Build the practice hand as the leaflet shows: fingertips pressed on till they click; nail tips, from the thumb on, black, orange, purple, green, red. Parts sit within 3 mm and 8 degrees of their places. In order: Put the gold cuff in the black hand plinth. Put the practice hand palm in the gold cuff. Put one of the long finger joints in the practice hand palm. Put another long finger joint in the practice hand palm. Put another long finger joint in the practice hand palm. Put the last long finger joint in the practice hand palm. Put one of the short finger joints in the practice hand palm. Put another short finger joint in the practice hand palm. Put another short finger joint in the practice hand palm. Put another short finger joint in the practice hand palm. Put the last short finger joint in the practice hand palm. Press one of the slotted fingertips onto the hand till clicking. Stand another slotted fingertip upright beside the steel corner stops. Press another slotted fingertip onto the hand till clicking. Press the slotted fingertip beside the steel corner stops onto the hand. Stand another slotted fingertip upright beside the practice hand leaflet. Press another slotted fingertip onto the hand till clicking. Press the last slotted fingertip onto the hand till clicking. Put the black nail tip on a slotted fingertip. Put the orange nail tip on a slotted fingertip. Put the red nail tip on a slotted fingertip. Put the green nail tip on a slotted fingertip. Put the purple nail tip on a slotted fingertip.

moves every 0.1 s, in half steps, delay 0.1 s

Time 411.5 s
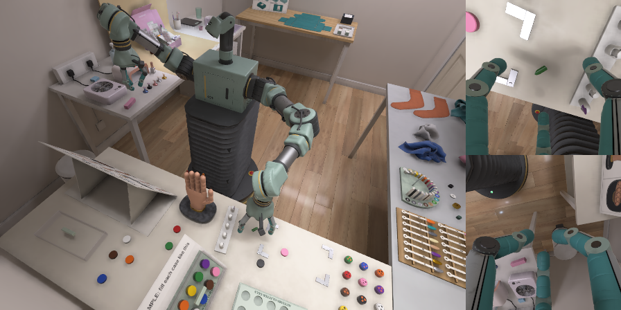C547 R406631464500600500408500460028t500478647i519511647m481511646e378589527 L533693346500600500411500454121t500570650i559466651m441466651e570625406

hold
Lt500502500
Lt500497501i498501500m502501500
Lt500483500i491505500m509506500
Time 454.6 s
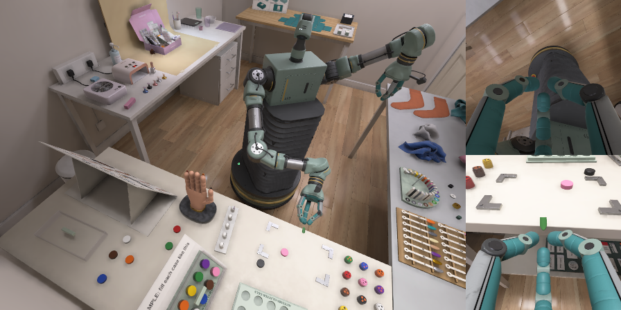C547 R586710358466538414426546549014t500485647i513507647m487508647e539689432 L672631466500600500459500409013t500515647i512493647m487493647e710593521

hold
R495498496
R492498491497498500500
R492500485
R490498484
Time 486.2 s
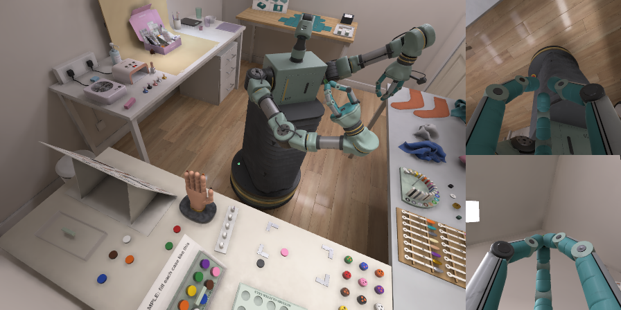C547 R585594419440433544426567502000t500493646i507503647m492505647e562656426 L672631466500600500459500409013t500515647i512493647m487493647e710592521

R492480588478536526500e389442481
R492486580482532524500e397440491 Le498500493
R493492573485528521500e408442497
R492498567489524519500e416446502
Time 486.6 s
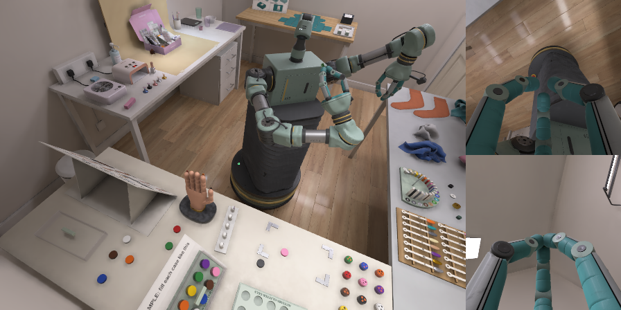C547 R584590434463433564418556510000t500493646i507503647m492505647e543646422 L672631466500600501459500409013t500515647i512493647m487493647e710593521

R493500560491520516500e429452505
R493502554493518515500e438458507
R494504547492514512500e454462508
R494504540494512510500
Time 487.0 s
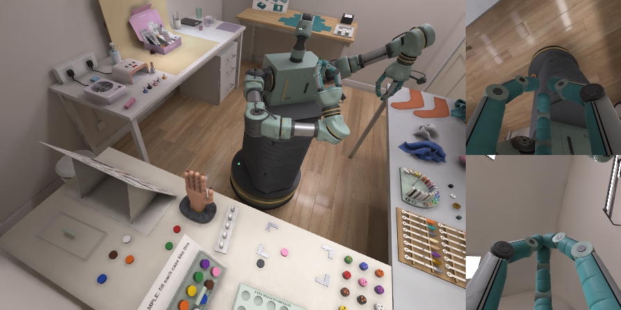C547 R584590445478434572414548518000t500493646i507503647m492505647e530637423 L672631466500600500459500409013t500515647i512493647m487493647e710593521

R495504533496508507500
R496504526498506506500
R498502517497504503500
R496500510
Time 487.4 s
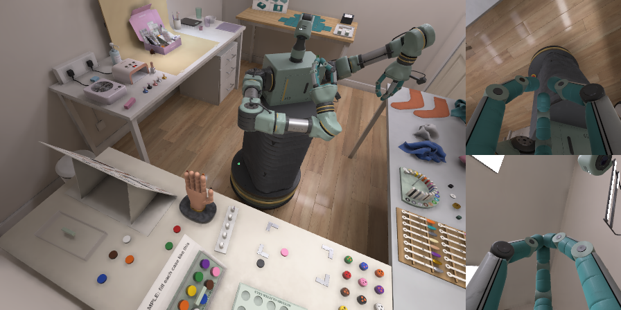C547 R584591450485435574413544521000t500493646i507503647m492505647e524633424 L672631466500600501459500409013t500515647i512493647m487493647e710593521

R498498506
hold
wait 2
R499498504
R496500510497502500500e496492502
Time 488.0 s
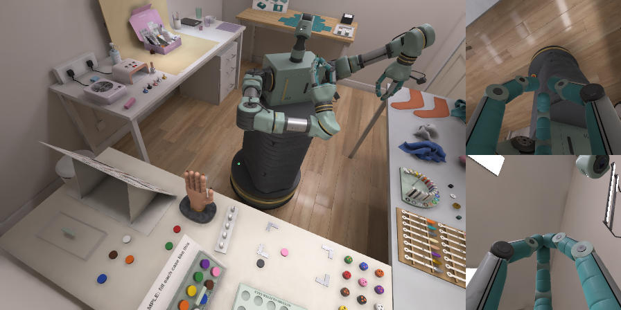C547 R584592451487435575413544522000t500493646i507503647m492505647e523633424 L672631466500600501459500409013t500515647i512493647m487493647e710593521

R496506523494506500500e489488504
R494512537490510499500e481478507
R491526556481516497500e470472511
R487544573469522497500e459460517
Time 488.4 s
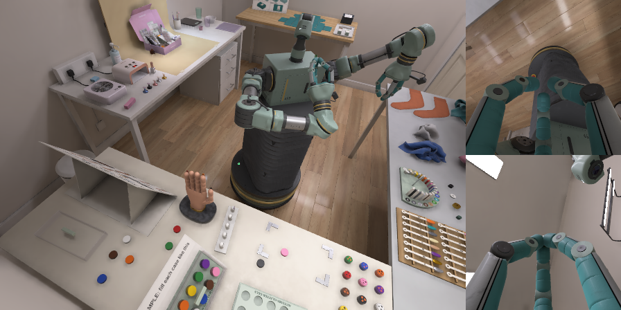C547 R583593455489438578413544523000t500493646i507503647m492505647e521631424 L672631466500600501459500409013t500515647i512493647m487493647e710593521

R482564579453524496500e452452522
R478574568440520496500e458448524
R479574548432514497500e469446524
R480568530428506498500e483446523
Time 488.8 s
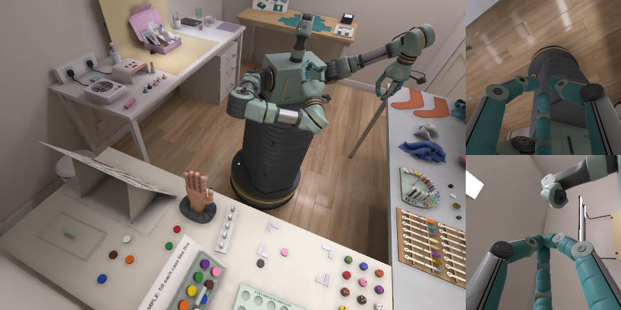C547 R581604467499460592417552521000t500493646i507503647m492505647e514623428 L672631466500600500459500409013t500515647i512493647m487493647e710593521

R480560514423500500500e492446522
R480554504421496500500e500444521
R481548497419494499500e506440524
R481544491416490499500e509436526
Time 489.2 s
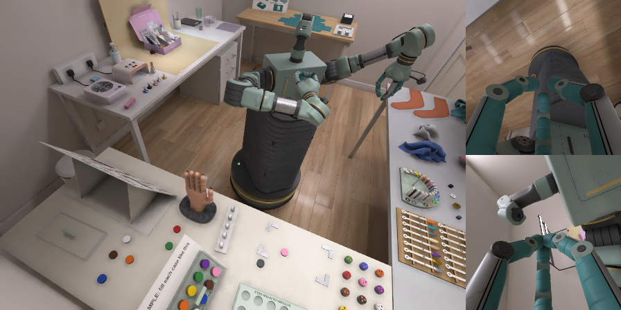C547 R578616469499502600418557498000t500493646i507503647m492505647e511614432 L672631466500600501459500409013t500515647i512493647m487493647e710593521

R481542486413488496500e511428533
R479540479407484494500e507422541
R475540471399480492500e501414554
R466542457391476488500e486412565
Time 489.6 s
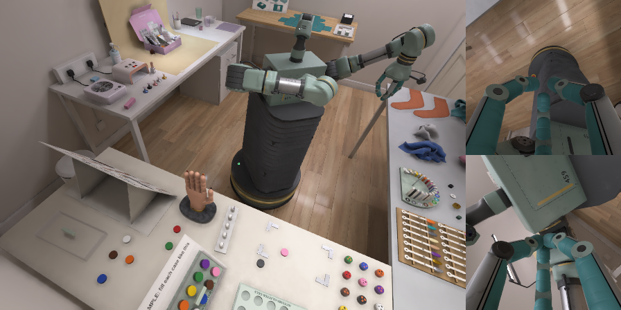C547 R575625466493549587421550465000t500493646i507503647m492505647e512602437 L672631466500600501459500409013t500515647i512493647m487493647e710593521

R454542440385470483500e466420576
R443538419388466477500e442438577
R433526400400466475500e426466568
R427510392419468478500
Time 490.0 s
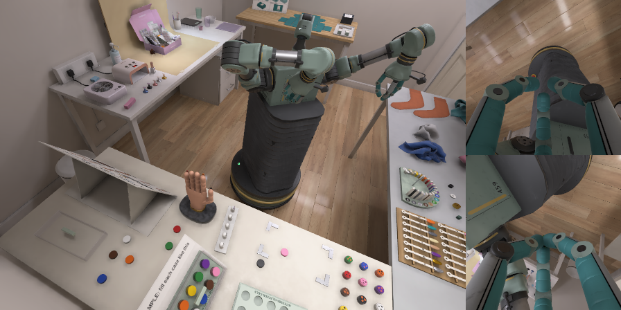C547 R567633455491591540434524429000t500493646i507503647m492505647e507589449 L672631466500600500459500409013t500515647i512493647m487493647e710593521

R427494395439474482500
R434484408458480488500
R445480429472486489500
R458480451482490493500
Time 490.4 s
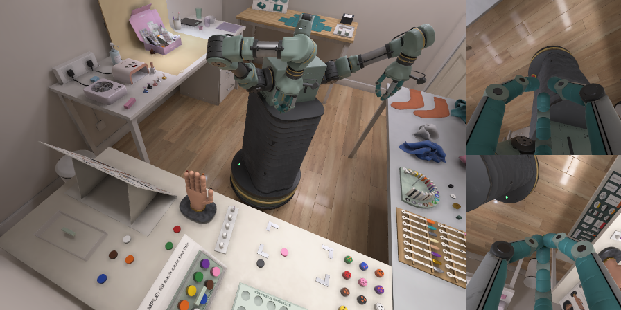C547 R556633437498600507446505416000t500493646i507503647m492505647e494588457 L672631466500600501459500409013t500515647i512493647m487493647e710593521

R471484470490494496500
R485488484493496499500
hold
hold
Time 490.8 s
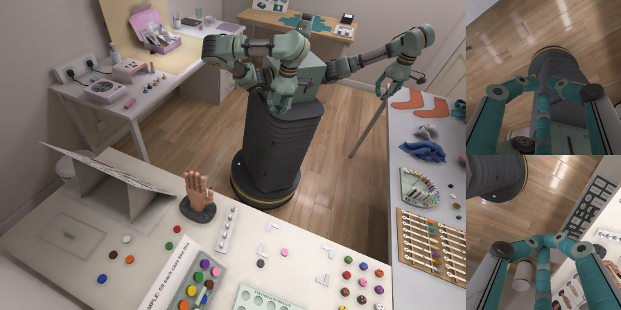C547 R552631431500600501450501414000t500493646i507503647m492505647e490589459 L672631466500600501459500409013t500515647i512493647m487493647e710593521

hold
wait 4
R502500504
hold
hold
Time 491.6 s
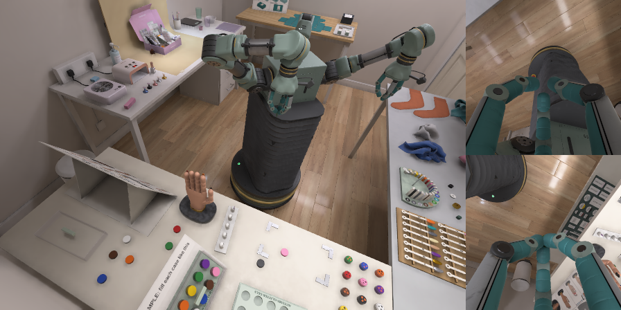C547 R552631431500600500450500413000t500493646i507503647m492505647e490589459 L672631466500600501459500409013t500515647i512493647m487493647e710593521

hold
hold
B503498494
B509493483
R496498499 B517487470
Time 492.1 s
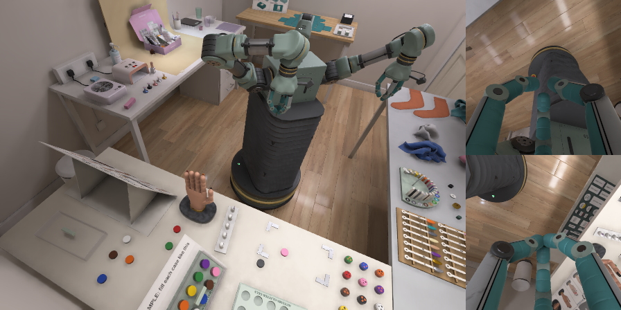C547 R551630431500600500449500414000t500493646i507503647m492505647e489589459 L671631465499600500458500409013t500515647i512493647m487493647e710593520

B523482459
B528478449
B532474440
B536471433
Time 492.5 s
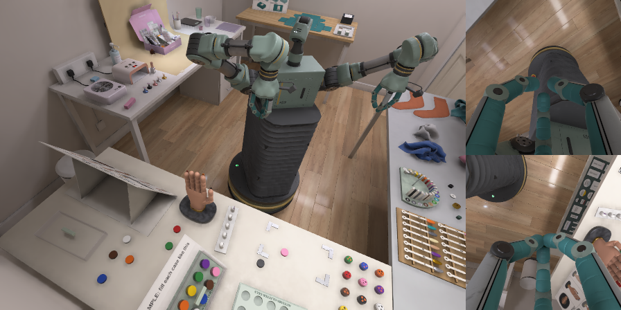C547 R531631423500600500438500422000t500493646i507503647m492505647e476589460 L655631441500600501447500415013t500515647i512493647m487493647e702593494

B538468427
B540467424
B540466423
B540466424
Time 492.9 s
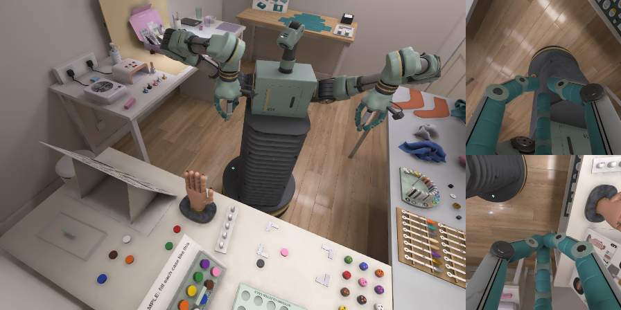C547 R498631419500600500422500437000t500493646i507503647m492505647e453589466 L622631408500600501429500429013t500515647i512493647m487493647e681593451

B539467426
B537470431
B533473437
B528477446
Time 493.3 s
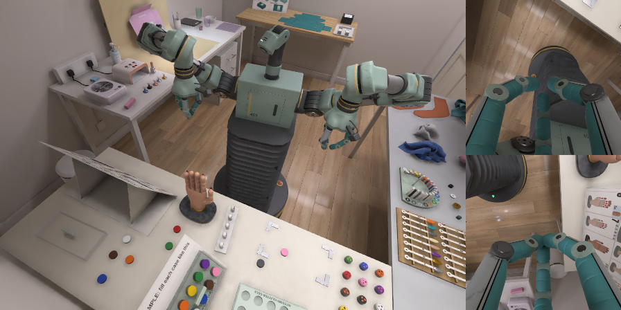C547 R464631421500600500410500456000t500493646i507503647m492505647e431589478 L583631384500600501416501446013t500515647i512493647m487493647e650593413

B523481456
B518486467
B512491478
hold
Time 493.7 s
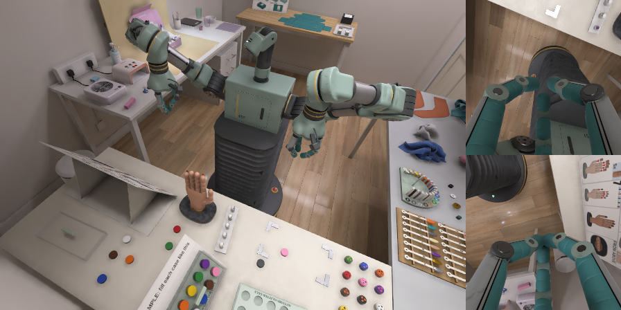C547 R446631426501600500406500467000t500493646i507503647m492505647e418589488 L559631375500600501410501457013t500515647i512493647m487493647e627593393

hold
hold
hold
hold
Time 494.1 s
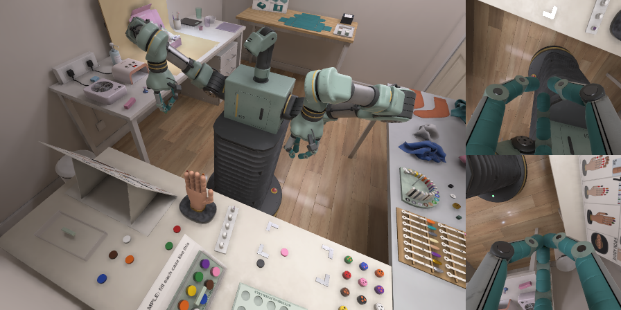C547 R446630427500600500405500468000t500493646i507503647m492505647e417589489 L559631375500600500409500458013t500515647i512493647m487493647e624593391

hold
hold
hold
hold
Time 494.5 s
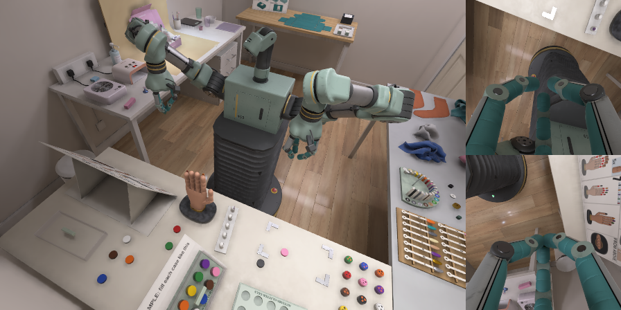C547 R445631426500600500405500468000t500493646i507503647m492505647e417589488 L558631374500600501409501458013t500515647i512493647m487493647e624593390

R510498488500516500500
R516500472500536500500
R526502454503562500500
R531504445503582500500
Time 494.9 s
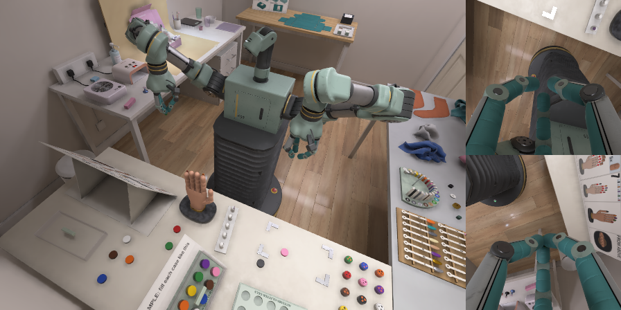C547 R447631424500600500402500479000t500493646i507503647m492505647e418589487 L559631375500600501409500458013t500515647i512493647m487493647e624593390

R536504443503594500500
R534502445503602500500
R533502449501604498500
R529502451501604498500 L500498503
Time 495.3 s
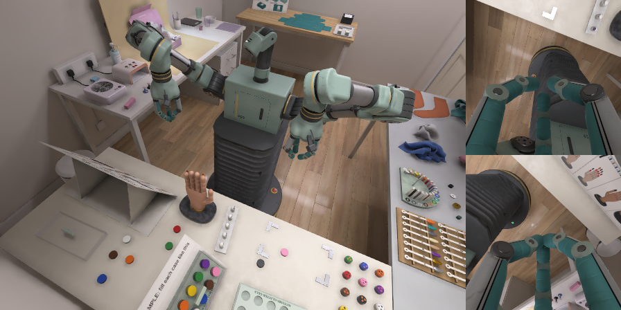C547 R452632414501600502405500531000t500493646i507503647m492505647e421587477 L559631374500600501409500458013t500515647i512493647m487493647e624593390

R528502455501604498500
R527502457501606498500
R525502458501606498500
R524502460500606497500e520500462
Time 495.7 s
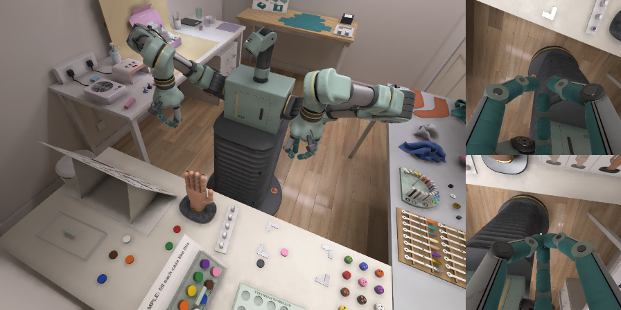C547 R457632407503600502438500578000t500493646i507503647m492505647e425587469 L559631374500600501409500458013t500515647i512493647m487493647e624593390

R524502460500604497500
R523500461500604497500
R524500463500604497500
R524500463498606496500
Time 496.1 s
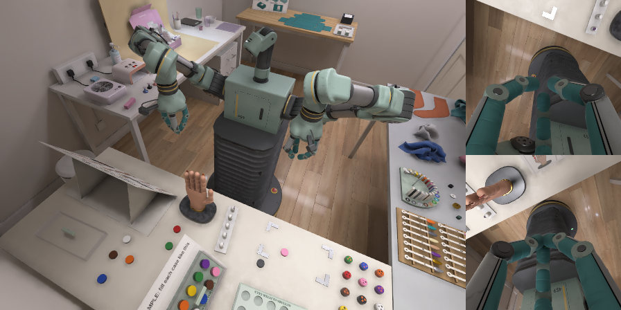C547 R461633400505600500492501600000t500493646i507503647m492505647e428587463 L559631374500600501409500458013t500515647i512493647m487493647e624593390

R524502460497606497500
R524502460497606497500
R524502460497606497500
R526502461497604497500
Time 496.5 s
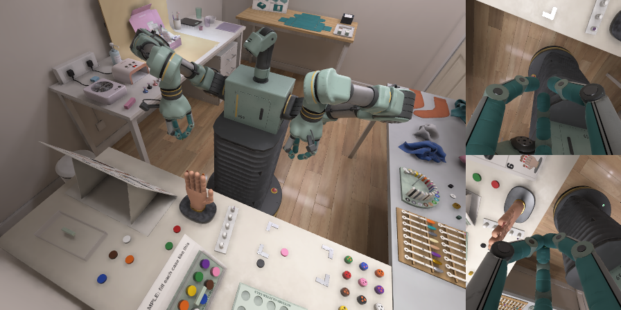C547 R465633393505600495549501587000t500493646i507503647m492505647e431588458 L559631374500600501409500458013t500515647i512493647m487493647e624593390

R526502461497604497500
R527500460497604497500
R525502458497606497500
R528502455496606499500
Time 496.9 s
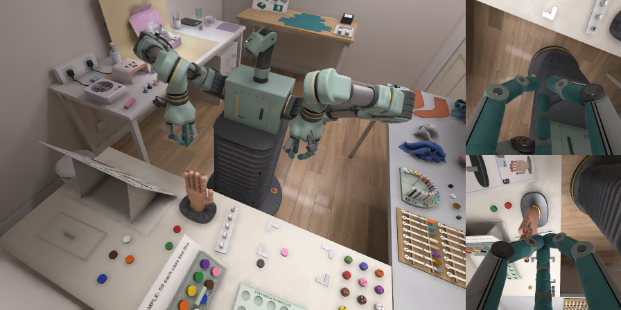C547 R469634386503600492589501545000t500493646i507503647m492505647e435588453 L559631374500600501409500458013t500515647i512493647m487493647e624593390

R529504454497606500500
R531506452497606500500
R532512448497604500500
R533518447496600502500
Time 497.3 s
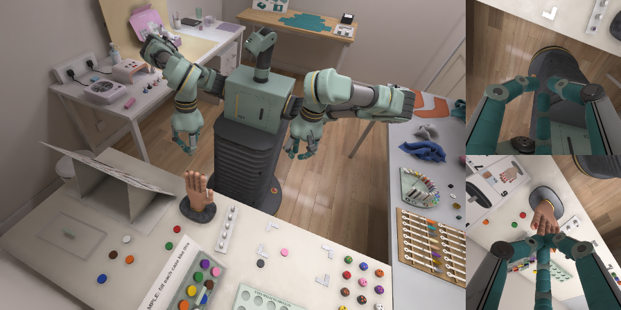C547 R474635377497599490599501487000t500493646i507503647m492505647e442587446 L559631374500600501409500458013t500515647i512493647m487493647e624593390

R528524455496586502500
R520528467496566502500
R510522482497540500500
hold
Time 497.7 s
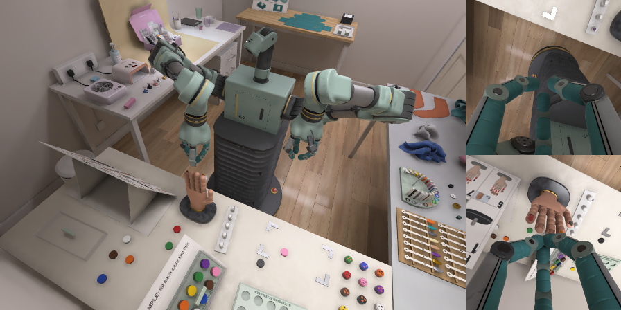C547 R478639370492599491583502444000t500493646i507503647m492505647e451589439 L559631374500600501409500458013t500515647i512493647m487493647e624593390

hold
hold
hold
hold
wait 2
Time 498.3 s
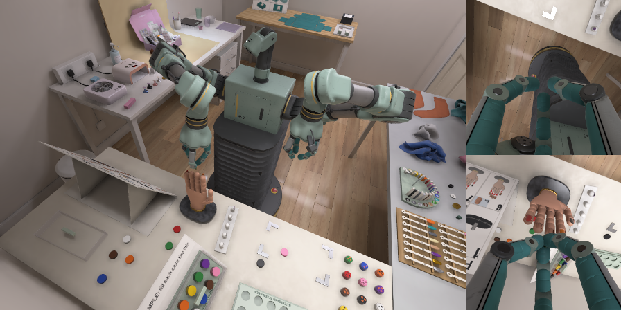C547 R478640369491599491580501440000t500493646i507503647m492505647e452590437 L559631374500600501409500458013t500515647i512493647m487493647e624593390

R496496505
R496496505500502500500
hold
R499498504
R499498504500500500500
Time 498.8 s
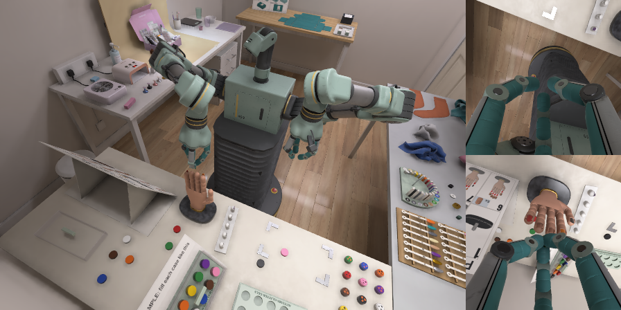C547 R478640369491599491579501439000t500493646i507503647m492505647e452589437 L559631374500600501409500458013t500515647i512493647m487493647e624593390

hold
L497498503500498500500t500503500i503498500m498498500
L490500502500490500500
R500498503 L480502504502480501500
L468508504503466503500
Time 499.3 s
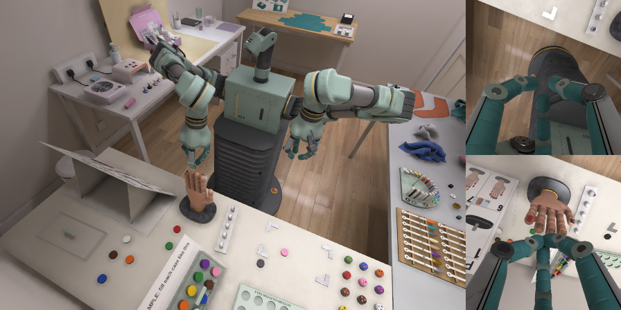C547 R478640369491599491579502439000t500493646i507503647m492505647e451589437 L559631374500600501410500456017t500517647i514492647m486492646e624593390

L455512503503452503500m499500500
L448516502505444504500
L442516503505440504500
L442516503505438504500
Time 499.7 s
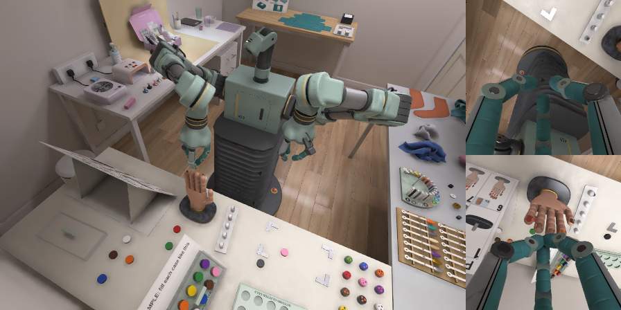C547 R478640369491599491579502439000t500493646i507503647m492505647e452589437 L552633374498600502423500437019t500518647i515491647m485491647e619594387

L441516504505436504500
L442516506505436504500
L442516506505436504500
L442516503503436505500
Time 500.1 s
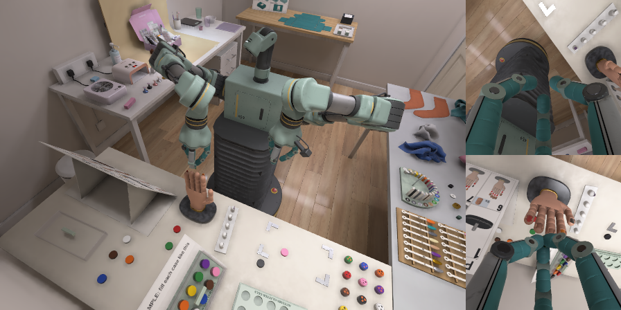C547 R478640369491599491579502439000t500493646i507503647m492505647e452589437 L543636374495600504449501414019t500518647i515491647m484491647e613595383

L442516503503436505500
L442518503505436504500
L444518504505436504500
L444516504505436504500
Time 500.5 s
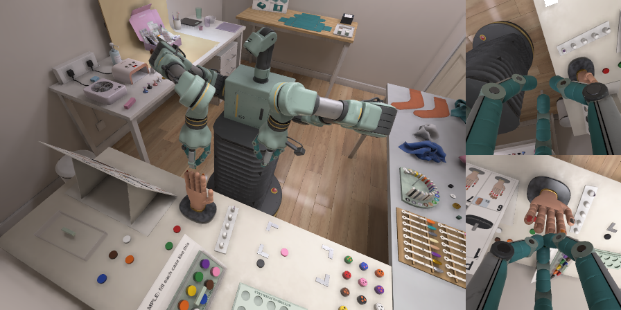C547 R478640369491599491579502439000t500493646i507503647m492505647e452589437 L533639374491600504483502401019t500518647i515491647m484491647e606597379

L444516504503436505500
R495498506500496500500 L442516503503436505500
R492500509500492500500 L442518503505436504500
R488500511500490500500 L445518503506436505500
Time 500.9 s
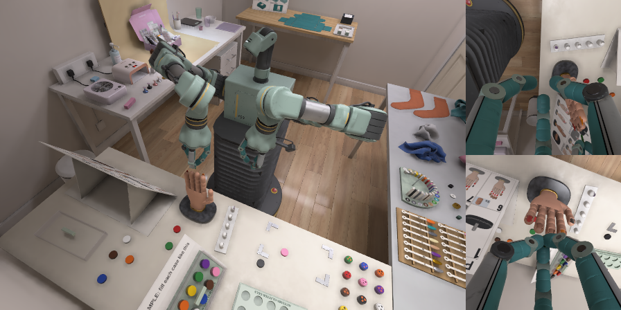C547 R478640369491599491580502439000t500493646i507503647m492505647e452589437 L524643374488599502519504402019t500518647i515491647m484491647e599599377

R488502511499490502500 L450520499506436505500
R489502509499492502500 L456522499503436505500e468512491
R492504506500492500500 L462522499503436505500
R496504505 L464522498505438504500
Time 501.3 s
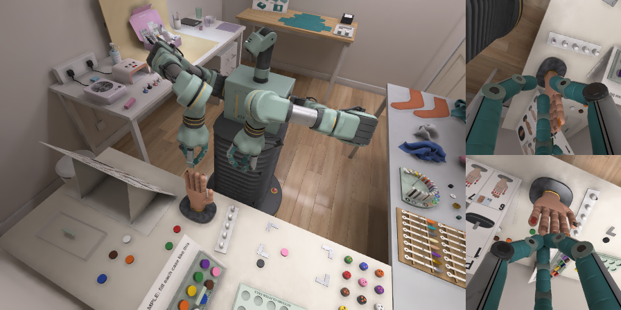C547 R476641371491599491583502444000t500493646i507503647m492505647e449590439 L515646374485599500552508415019t500518647i515491647m484491647e593602374

R499506504500498500500 L467520495505440504500
R500508503 L473518495505450504500
R500508503 L480512499503462503500
L489506501502476501500
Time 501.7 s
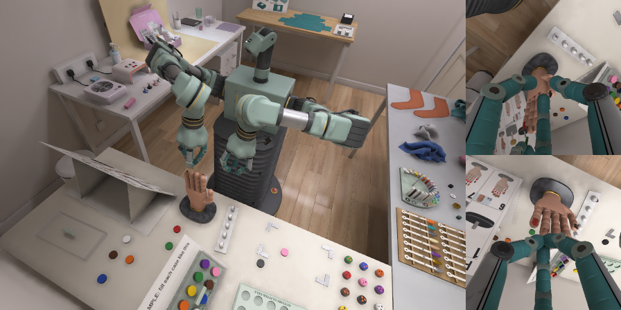C547 R476642371492599491584502446000t500493646i507503647m492505647e448590439 L510650373483599497577511437019t500518647i515491647m484491647e589603373

hold
hold
hold
hold
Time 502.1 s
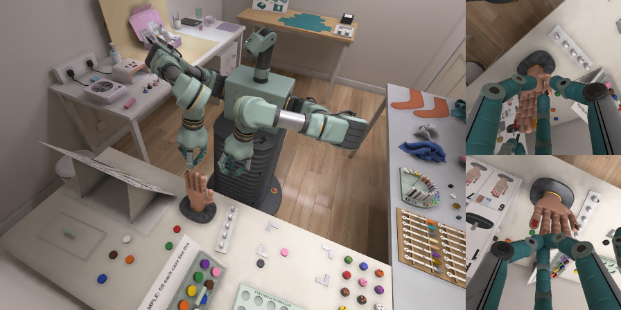C547 R476643371492599490584502445000t500493646i507503647m492505647e448590439 L508651372483599496583512446019t500518647i515491647m484491647e587604373

R500498503501508498500
R500498503502516494500
R500500503504522493500
R500500503504522493500
R502500504502516494500
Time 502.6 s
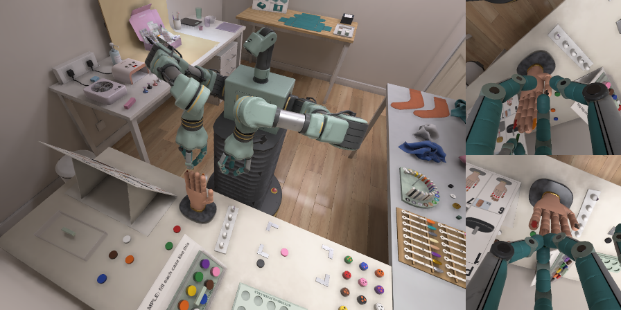C547 R476643371493599492580501440000t500493646i507503647m492505647e448591438 L508651372483599496583512446019t500518647i515491647m484491647e587604373

hold
R500500503
R500500503
R500502503
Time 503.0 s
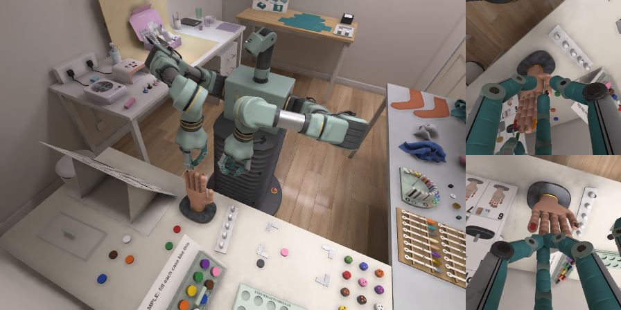C547 R476643371495600494576500435000t500493646i507503647m492505647e448592438 L508651372483599496583512446019t500518647i515491647m484491647e587604373

R502502501
hold
hold
R500498503
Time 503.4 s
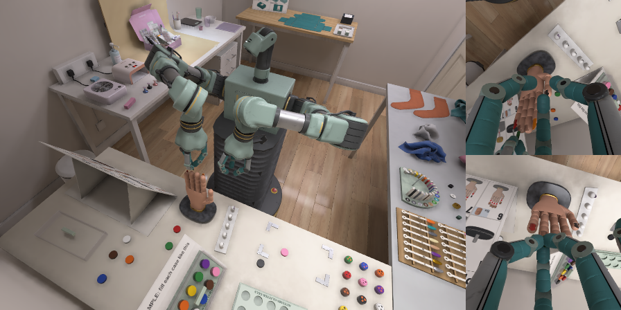C547 R476644371495600494576499435000t500493646i507503647m492505647e448592438 L508651372483599496583512446019t500518647i515491647m484491647e587604373

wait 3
R497498503
R497500503
R499502502
R500504500
R500504500
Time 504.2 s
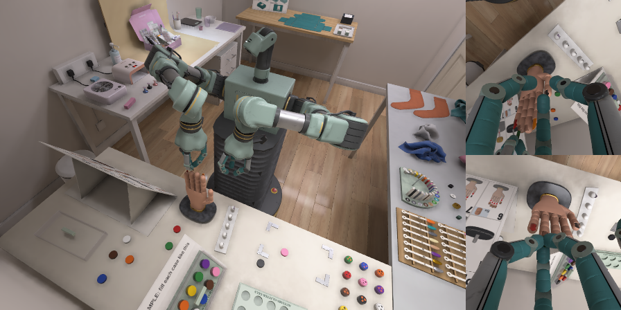C547 R476644371495600494576499435000t500493646i507503647m492505647e447592438 L508651372483599496583512446019t500518647i515491647m484491647e587604373

R500504500
R499504502
R500506503
R500506503
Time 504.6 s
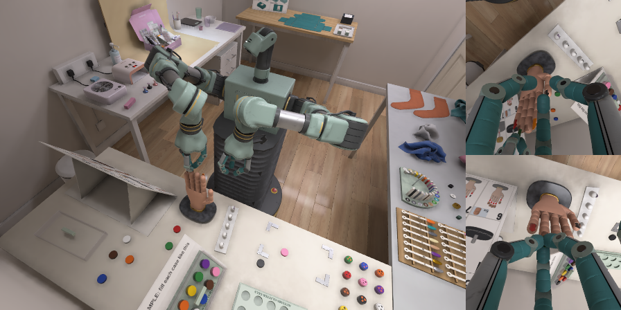C547 R475646370495600494576499435000t500493646i507503647m492505647e447593437 L508651372483599496583512446019t500518647i515491647m484491647e587604373

R500504503
R500502503
Re504498498
hold
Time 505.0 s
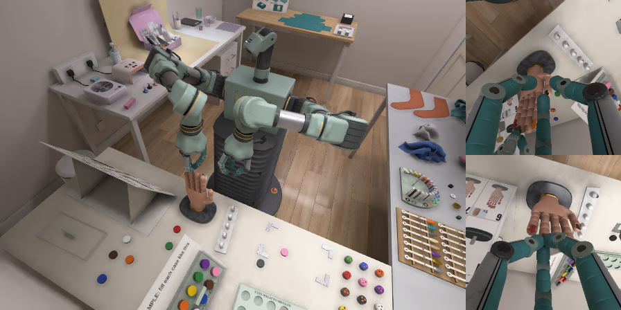C547 R475647370495600494576499435000t500493646i507503647m492505647e447593437 L508651372483599496583512446019t500518647i515491647m484491647e587604373

hold
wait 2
R500500503
R500502503
R500504503
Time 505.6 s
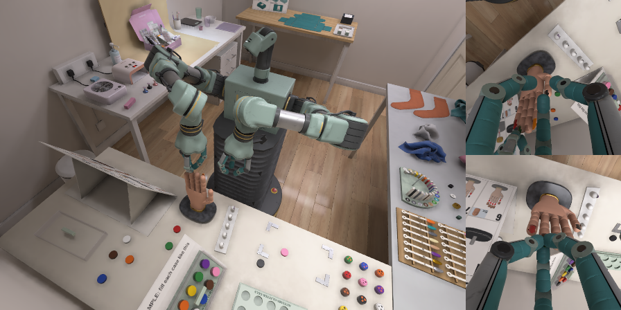C547 R475647370495600494576499435000t500493646i507503647m492505647e447592438 L508651372483599496583512446019t500518647i515491647m484491647e587604373

R500504503t500501500m502500499
Rt500501500i499500500m501500500
Rt500499500i501500500m499500500
Rt500498500i502501500m498501500
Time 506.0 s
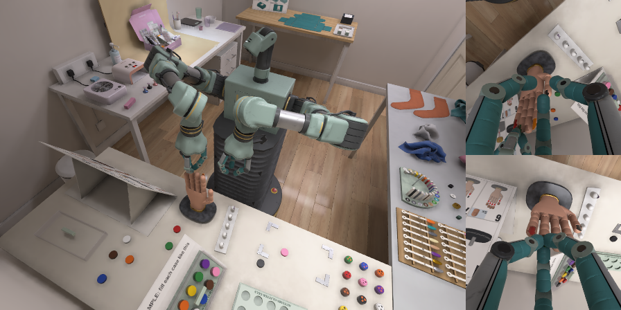C547 R475648370495600494576500435001t500493647i508503647m492505647e447593437 L508651372483599496583512446019t500518647i515491647m484491647e587604373

Rt500496500i503502500m496502500
Rt500495500i504502500m495502500
Rt500495500i504503500m496502500
Rm498501500
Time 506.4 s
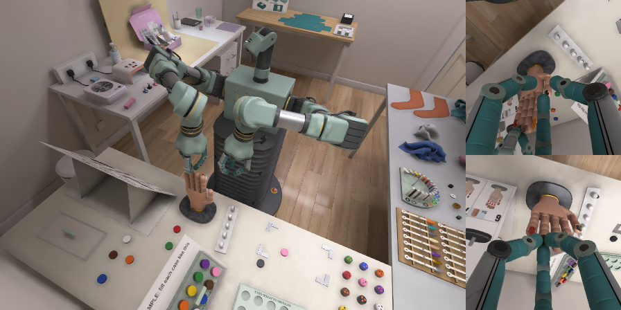C547 R476648370495600494576499435007t500489647i510505647m489506647e447593437 L508651372483599496583512446019t500518647i515491647m484491647e587604373

hold
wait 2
R500492503
R500486503
R500478503
